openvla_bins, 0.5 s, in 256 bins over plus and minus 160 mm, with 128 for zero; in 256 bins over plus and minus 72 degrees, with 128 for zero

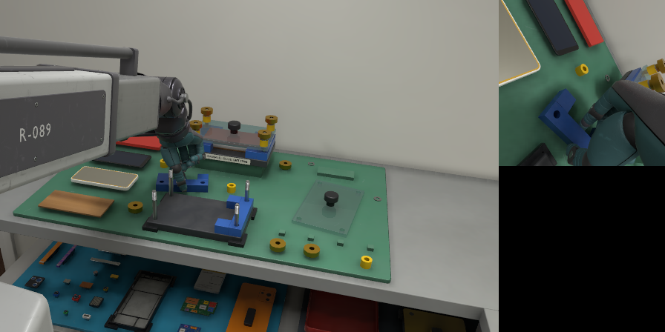R -133 33 1007, 19 92 35, -5 -35 94, 3, tips 15 31 121, 16 64 123, 6 34 83, -8 30 75, -17 31 66. Base. Camera 536, 5 -88 -47

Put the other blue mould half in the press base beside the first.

128 124 127 128 128 128 0 127 123 130 127 135 129 128 126 123 128 127 124 128 127 124 128 128 128
